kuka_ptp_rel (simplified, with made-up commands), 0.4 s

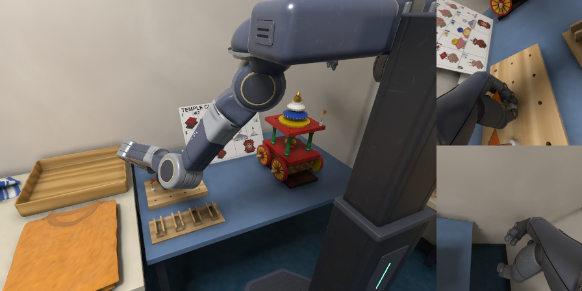R joints 73 94 -70 94 67 -85 48, 513 -419 403, -1 0 -100, 87 -50 -1, 42, tips 15 18 124, 23 76 125, 6 75 125, -10 40 66, -21 39 60. L joints 60 41 -48 44 67 -83 -105, 453 393 -1, 0 0 -100, -34 94 0, 5, tips 15 -36 124, 24 -55 125, 6 -56 125, -10 -40 63, -21 -39 57. Torso joints 658. Base. Camera -343 458 625, 82 -30 -49, -35 -94 -2

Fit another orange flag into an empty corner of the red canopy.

R: PTP_REL {A1 0.06, A2 -0.01, A3 0.02, A4 0.02, A5 0.01, A6 0.01, A7 -0.03}
R: GRIP(41.7)
L: PTP_REL {A1 3.95, A2 -3.56, A3 -0.84, A4 14.69, A5 -2.83, A6 -5.29, A7 9.11}
L: GRIP(0.0)
L: SET_index({index_x 0.1, index_y 1.1, index_z 0.9})
L: SET_middle({middle_x -0.7, middle_y 1.1, middle_z -0.3})
L: SET_ring({ring_x 0.2, ring_y 0.2, ring_z -4.3})
L: SET_little({little_x -0.5, little_y -0.6, little_z -3.3})
